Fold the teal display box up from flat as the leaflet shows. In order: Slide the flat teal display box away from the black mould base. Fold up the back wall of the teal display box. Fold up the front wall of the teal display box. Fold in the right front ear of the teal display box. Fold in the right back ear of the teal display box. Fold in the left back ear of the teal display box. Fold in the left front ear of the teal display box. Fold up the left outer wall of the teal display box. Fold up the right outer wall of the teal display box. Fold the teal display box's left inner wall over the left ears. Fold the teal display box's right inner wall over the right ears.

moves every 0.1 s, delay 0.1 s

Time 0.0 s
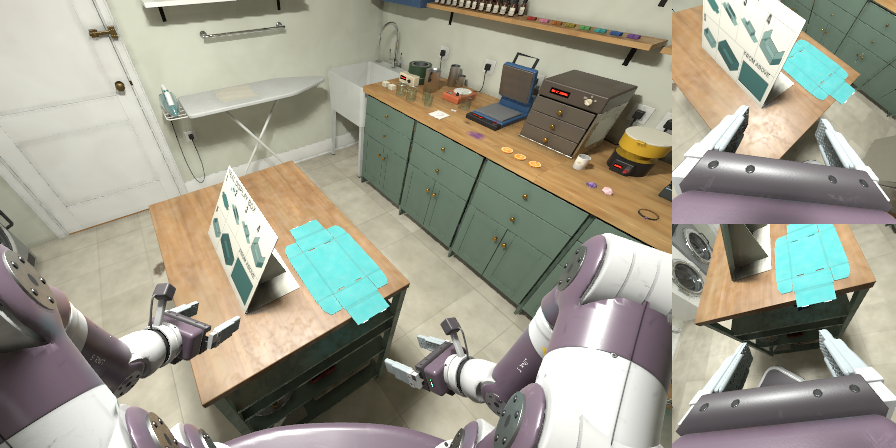C544 R540670320449567554581514557094e571562290 L437649332524565572594501467094e439546273

hold
B501498501
B504493502
R501500500 B509485505
B514478507
L504499502 B518471510
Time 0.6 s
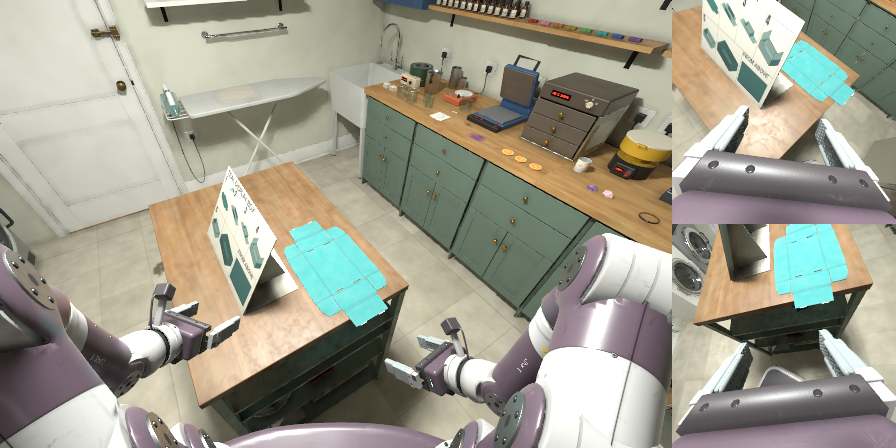C544 R541670321450567554581514557094e572562292 L438649332525565572594500467094e440546274

B521464512
B525458514
B529453516
B532448518
B534444519
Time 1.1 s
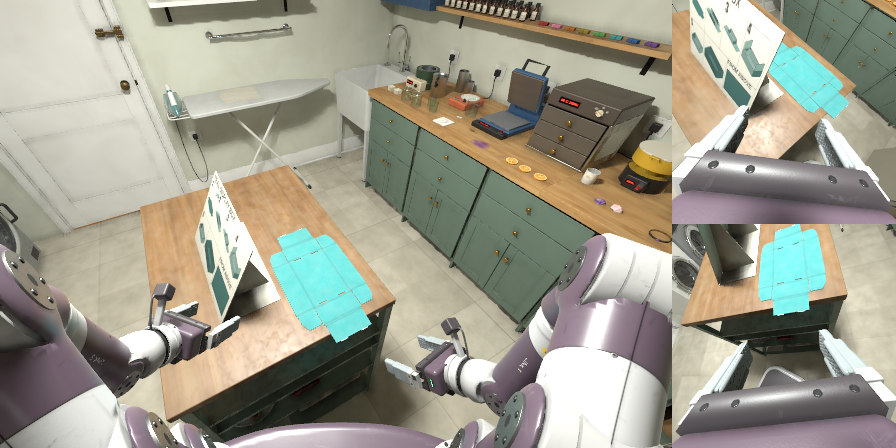C544 R540670321450567554581514557094e571562291 L438649332525565572594501467094e440546274

B536441520
B537439520
B538438521
B538438521
B538438521
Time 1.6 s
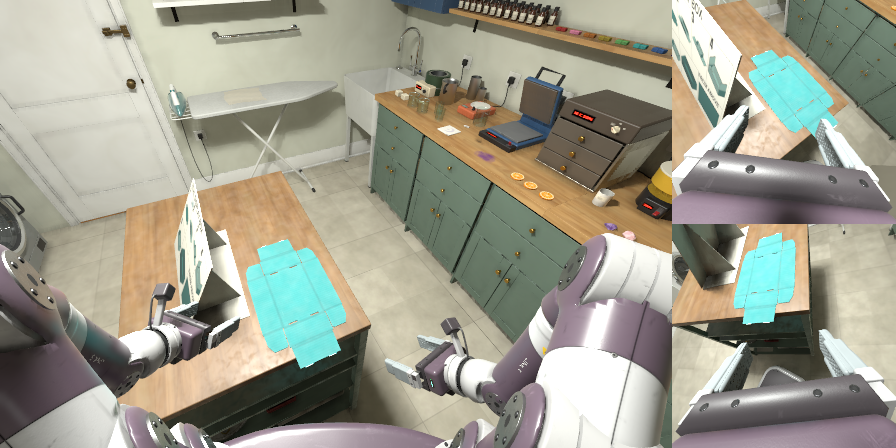C544 R540670320449567554581514557094e571562291 L437649332524565572594501467094e439546273

B537440520
B536442520
B533446519
B530450517
B527455515
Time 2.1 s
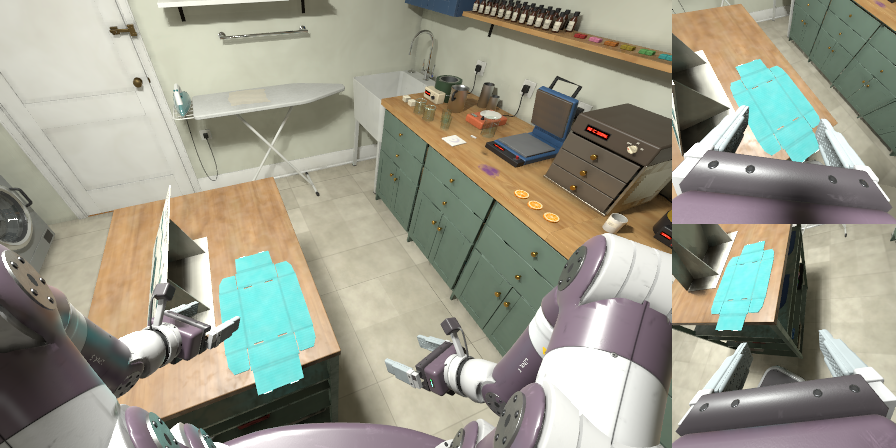C544 R540671320449567554581515557094e568562288 L437649331524565572594501467094e436546272

B524460513
B521466511
B516473509
B512481507
B507489504
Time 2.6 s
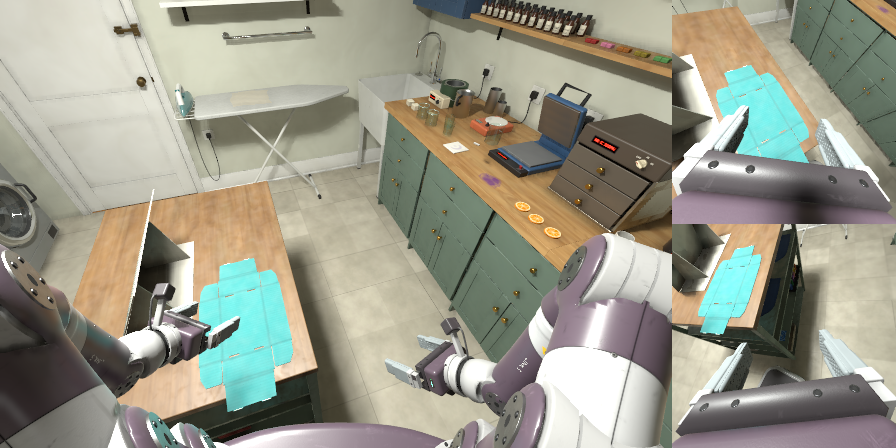C544 R539671320449567554580515558094e569562290 L437649331524565572594501467094e438546272

B503495502
B501497503
B502494508
B503490515
B505486521
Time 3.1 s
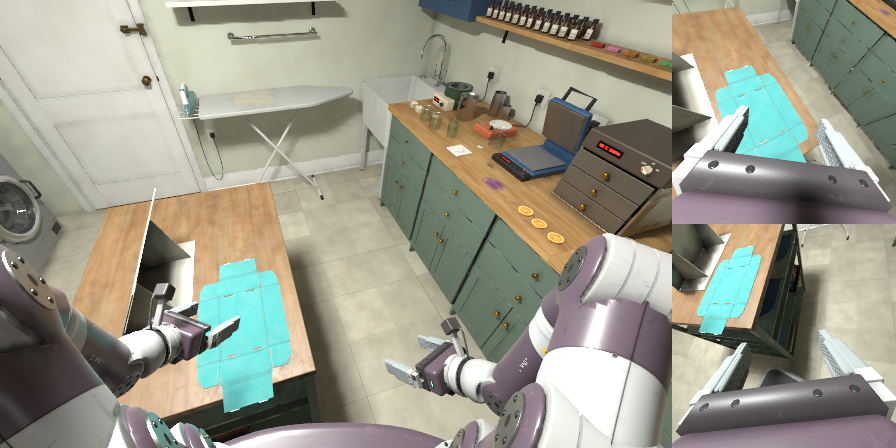C544 R540670321450567554581514557094e572562291 L438649332525565572594500467094e440546274

B506482527
B508478533
B509474539
B511470544
B512467550
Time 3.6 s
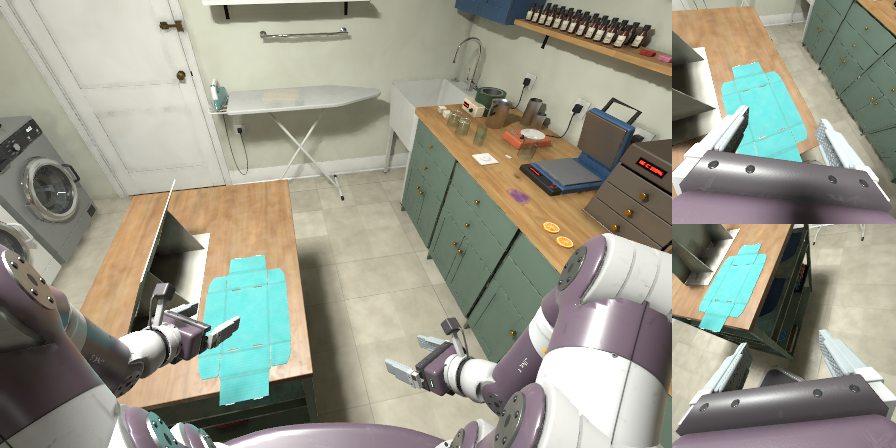C544 R540670320450567554581514557094e571562291 L438649332525565572594501467094e440546274

B514464555
B516461559
B517457563
B518455568
B519452572
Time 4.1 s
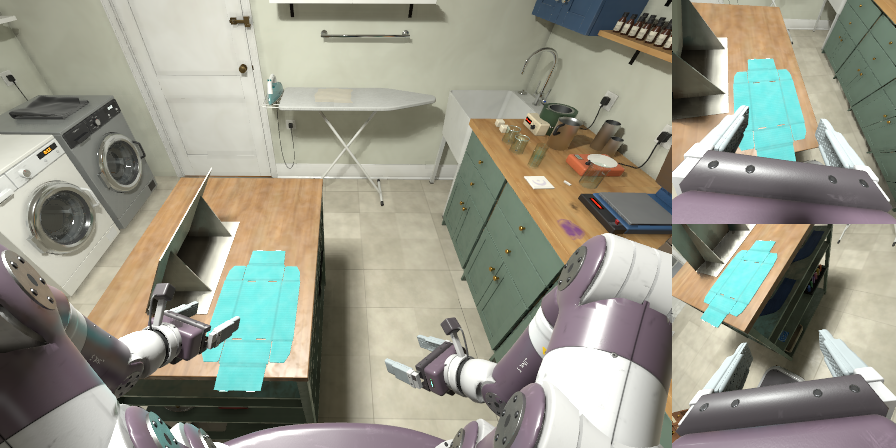C544 R540670320449567554581514557094e571562291 L438649332525565572594501467094e439546273

B520450575
B521448578
L501500501 B522447581
B523445584
B523444586
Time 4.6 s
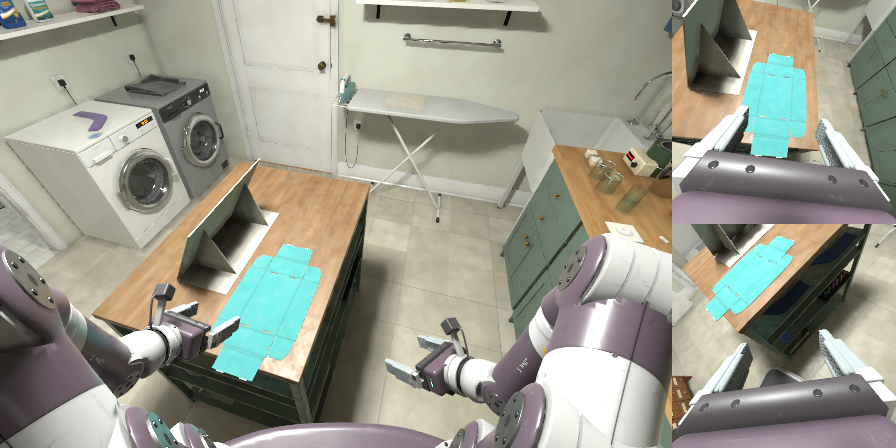C544 R540670321449567554581514557094e571562291 L438649332525565572594501467094e439546274

B523443587
B524442588
B525442588
B525442588
B524442588
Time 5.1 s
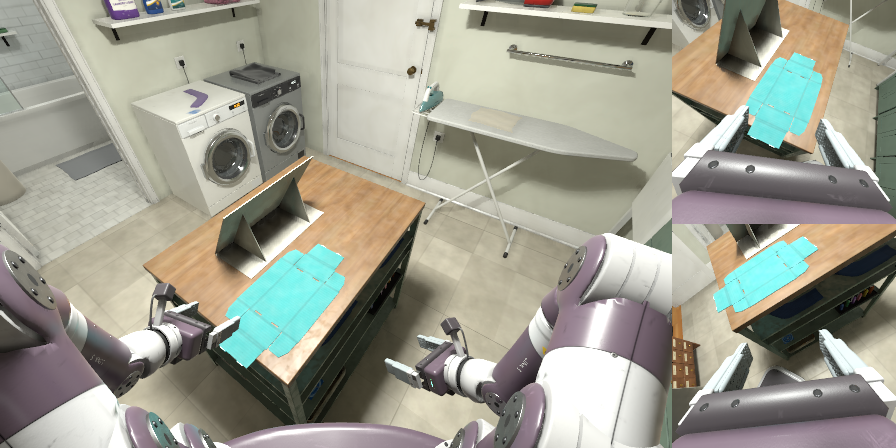C544 R540670321449567554581514558094e570562291 L437649332524565572594501467094e439546274

B524442588
B524443587
B523444586
B522445584
B522446581
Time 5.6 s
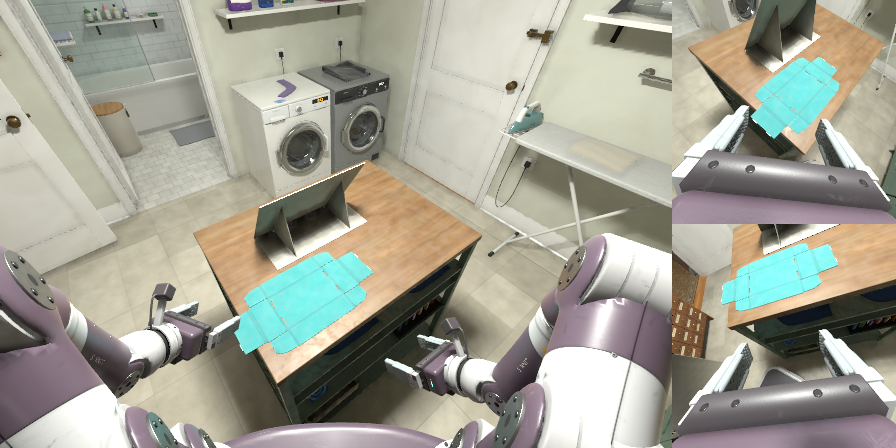C544 R540670320449567554581514558094e570562291 L437649332524565572594501467094e439546274

B521448578
B520450575
B519453572
B518455568
B517458564
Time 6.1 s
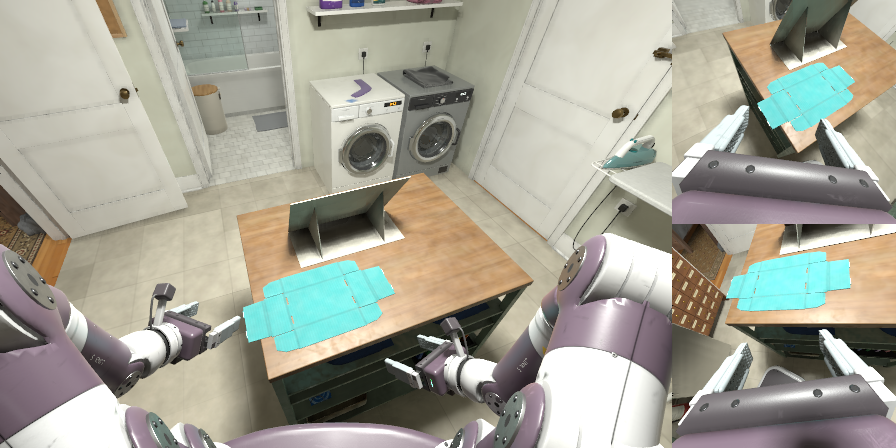C544 R540670320449567554581514558094e570562291 L437649332524565572594501467094e438546273

B515461559
B514464554
B513467549
B511470545
B509474539
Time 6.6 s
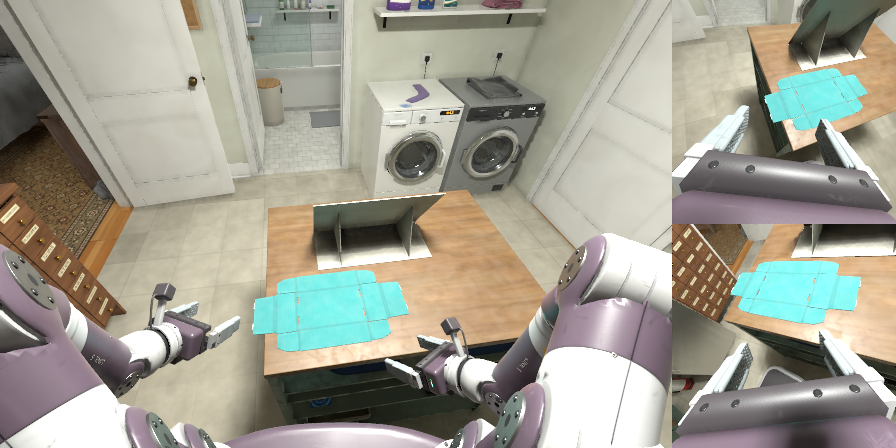C544 R540670320449567554581514557094e570562290 L437649332524565572594501467094e438546273

B508478533
B507482527
B505486521
B503490515
B502494509
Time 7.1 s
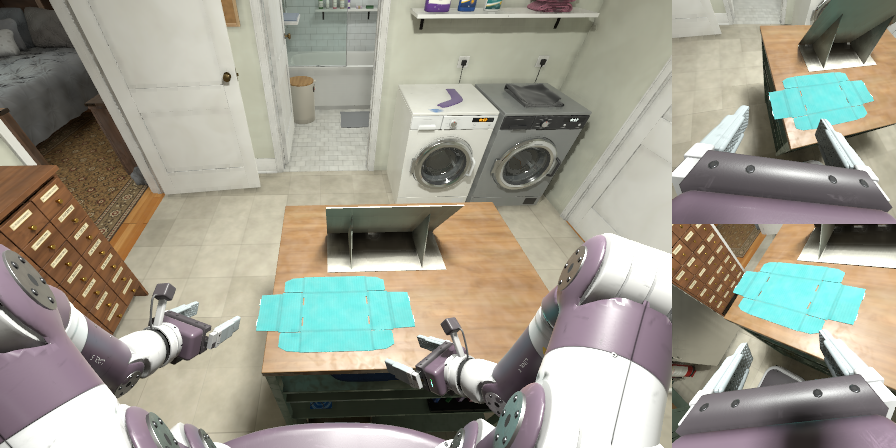C544 R540670320449567554581514557094e570562290 L437649331524565572594501467094e438546273

hold
hold
R502498519502494495460 L503504513500507504460
R506498538503488491460 L508508527500514508460
R507498548503485489460 L510510535500516509460
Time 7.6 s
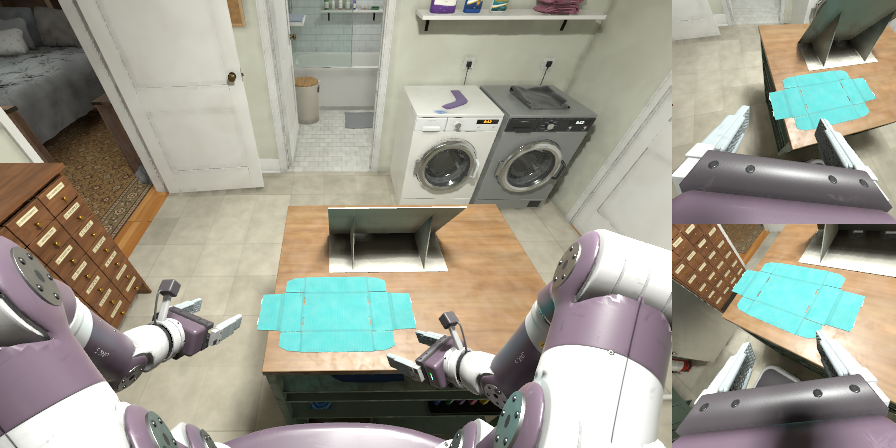C544 R541670328449569551576508564056e568561294 L439651337528567569591506458062e438547278

R508498549504485489460 L510510536500517509460
R508497548504485489460 L511509535500517510460
R508496546504485489482 L510509533500517510476
R509496546505485489500 L510509532500517509500
R509497545505486489500 L510509532500516509500
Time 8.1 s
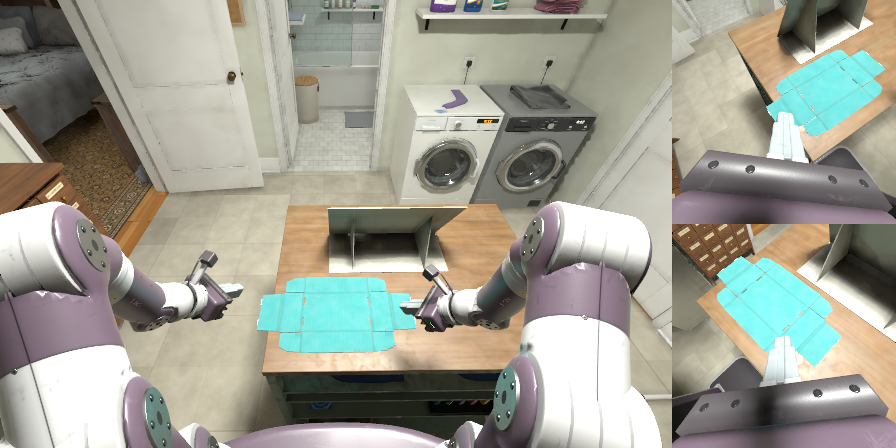C544 R545669353450576542555490583000e565561304 L444656355536573559572519433000e437553292

R507498537504489491500 L510509533500516510500
R505498528503491493500 L510509533500517510500
R505498523502492494500 L510508533501517509500
R505497523502492494500 L510508533501517509500
R506497531503490492500 L510509533500517510500
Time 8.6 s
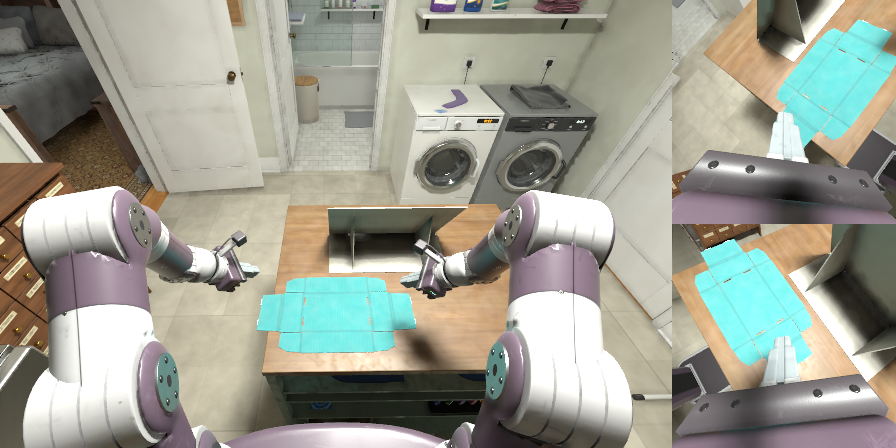C544 R549669369454581536537480591000e564564311 L450662372539579547544528415000e439559306

R507498541504487490500 L510509533500516510500
R507498546505486489500 L510509533500516510500
R508497545505486489500 L509509533500517509500
R507497537505485489500 L508508529501517509500
R505498527504486489500 L507506523501515509500
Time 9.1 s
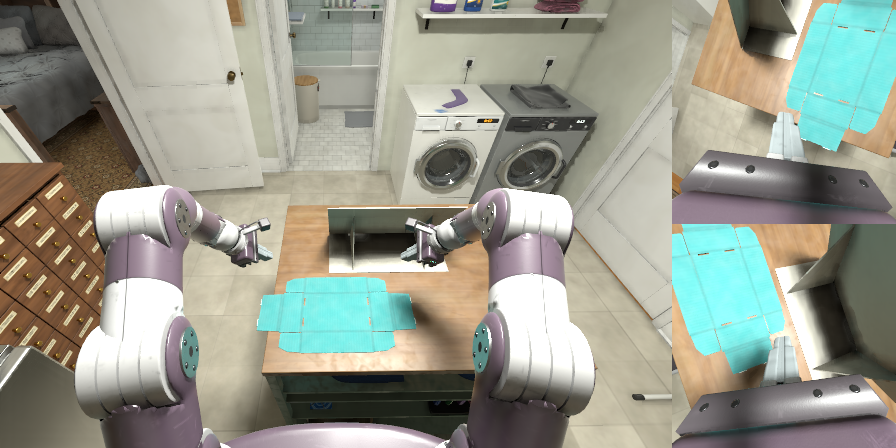C544 R553668390461587531508470595000e563572321 L455667389537586534511532406000e442569319

R503498513503492493500 L504502513501509506500
R501498503
L500498499
hold
hold
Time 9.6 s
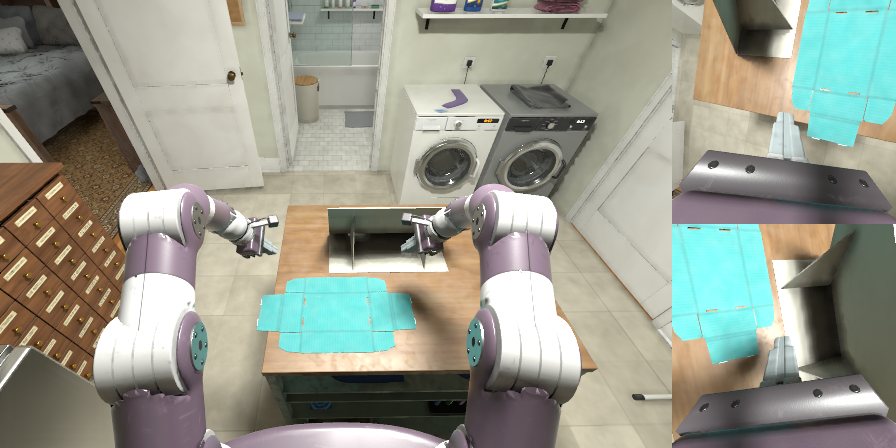C544 R553668394464588531499467594000e562574323 L456668393535588532502533406000e443572322

R500499500
R500500500 L500501500
R500505499e500507502 L500505499e500508502
R500512498e500514501 L500512498500501500500e500514501
R500519498e500520501 L499519498e500520502
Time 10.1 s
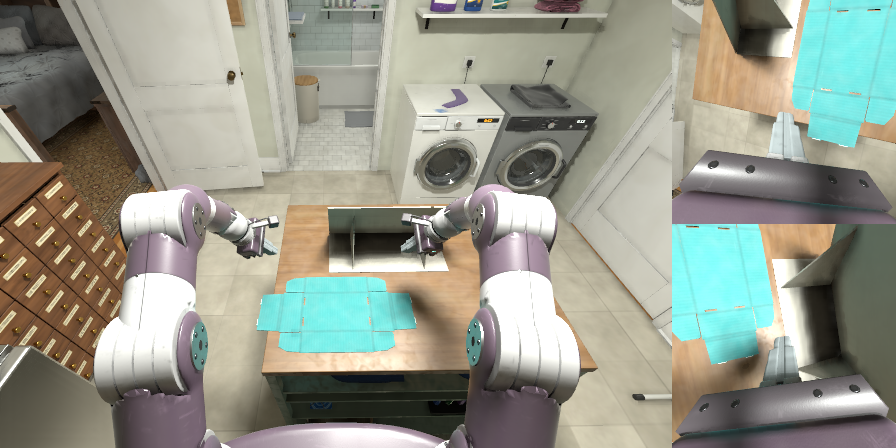C544 R553669394464588530499467594000e562574323 L456669393535588532501533406000e443572322

R500522499e500523503 L499523499e500523503
R499521500e500522503 L500521500e500522502
R499519499e500521502 L500519499e500520501
R500517498e500520501 L500517498e500519501
R500516498e500519501 L500517498e500519501
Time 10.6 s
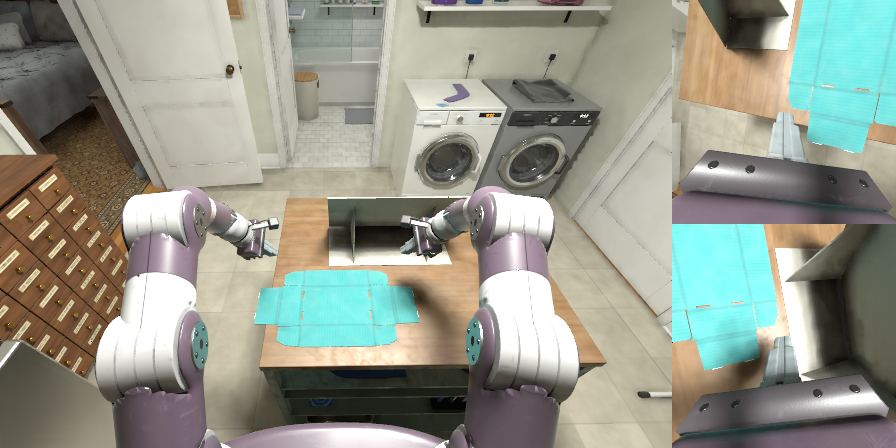C544 R553670394464588530499467594000e562575324 L456670393536588531501533406000e443573323

R500516499e500519501 L500516499e501519501
R500517499e500520501 L500516499e501519501
R500517499e500520501 L500517499e501519500
R500517499e500520501 L500518499e500520501
R500517499e500520501 L500517499e500520501
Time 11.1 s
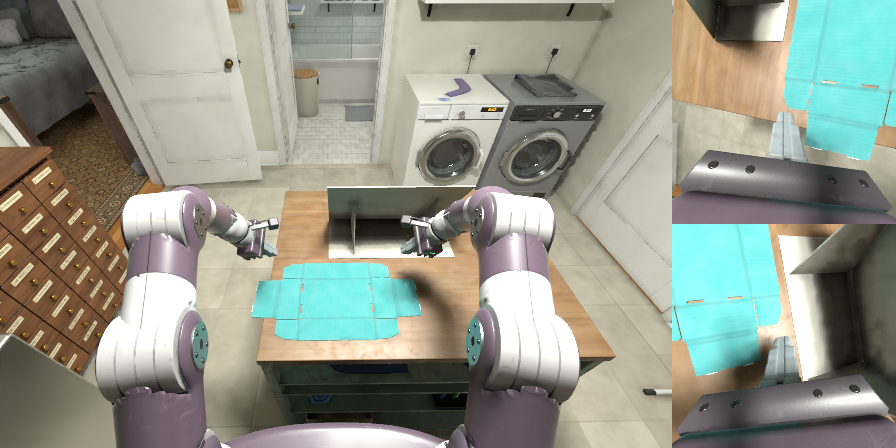C544 R553670394464588530499467594000e562575324 L456670393536588531501533406000e443573323

R500517499e500520501 L500517499e500520500
R500518499e500520501 L500517499e500520500
R500518499e500520501 L500518499e500520501
R500517499e500520501 L500518499e500519501
R500515499e500518501 L500516499e500518500
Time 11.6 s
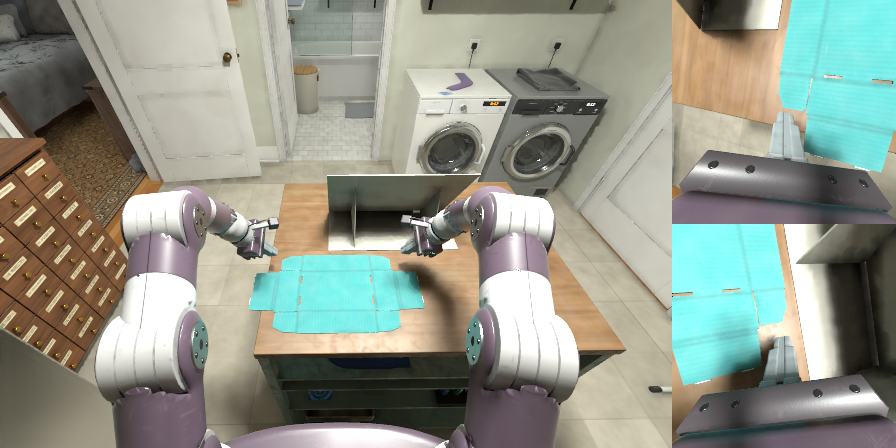C544 R553670394464588530499467594000e562575324 L456670393536588531501533406000e443573323

R500511499e499515499 L500511499e501515499
Re499510499 Le501509498
hold
hold
hold
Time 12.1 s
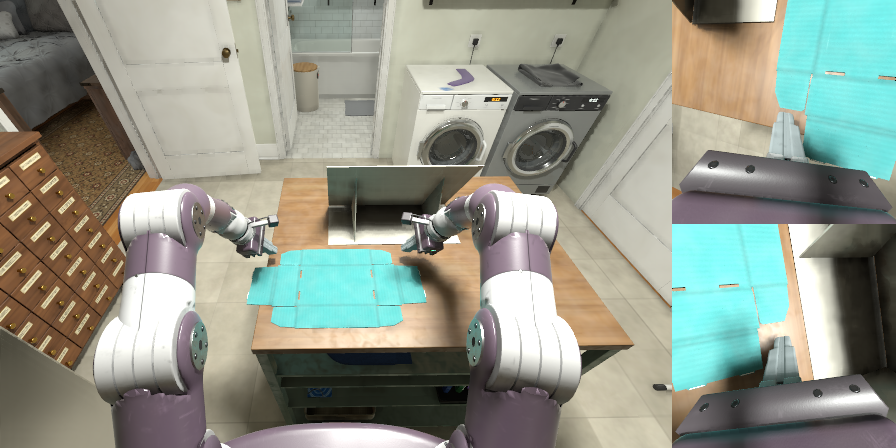C544 R553668394464588531499467594000e562574323 L456668393536588531501533406000e443572322

hold
R501511493 L499510494
R503520488499499500500 L498518489499500500500
R503518490 L499517491
R501511496 L500510496
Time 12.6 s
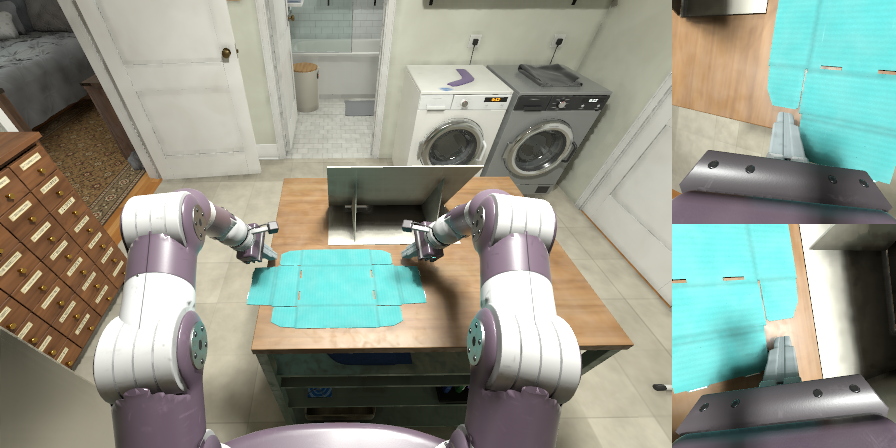C544 R554674391463588529498468595000e563576324 L455674391536588531501532405000e442574323

R500507499 L500508499
R500506499 L500507499
R500506499 L500506499
R500506499 L500505499
L500506499
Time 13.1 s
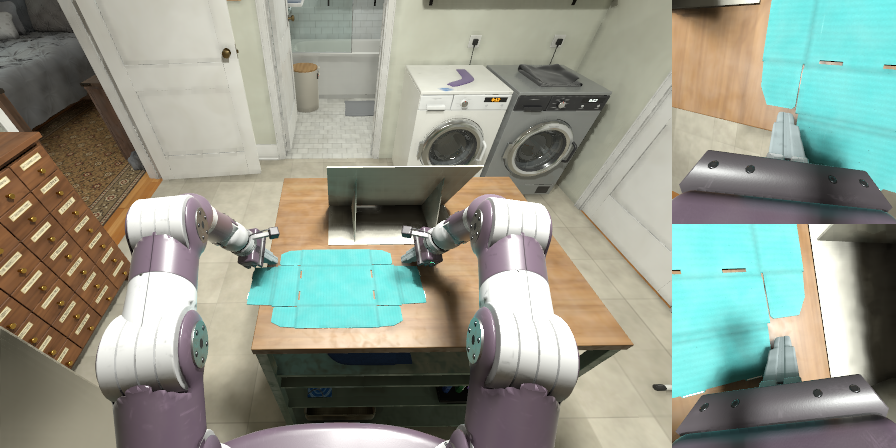C544 R554677392463588530498467595000e563578326 L455677391536588531501533406000e442576325

hold
hold
R500504496 L500505495
R500504491498500501500 L500504491498500499500
R500504484497500501500 L500504484497500498500
R500504476495499501500 L501504476495500498500
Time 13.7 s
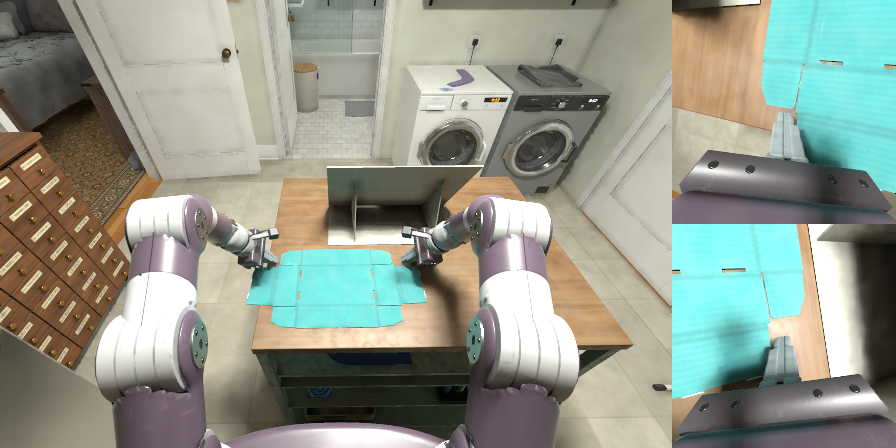C544 R554677390463588530499468595000e564577323 L455676389537588531502533406000e442575322

R500505466494499502500 L501505466494501498500
R500505461493499503500 L501505461493501497500
R500505461492499503500 L501505460492501496500
R500505462492499503500 L502505462492501497500
R499505467494499503500 L502505467494501498500
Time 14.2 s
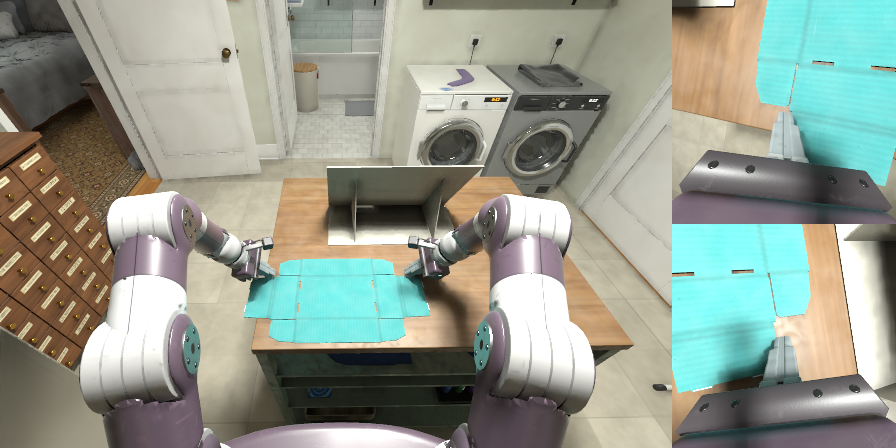C544 R555677376459588522499475597000e566572319 L455676376541588525502526403000e440570319

R499505474 L502505473495501499500
R499505484
R499505493 L501505493
hold
hold
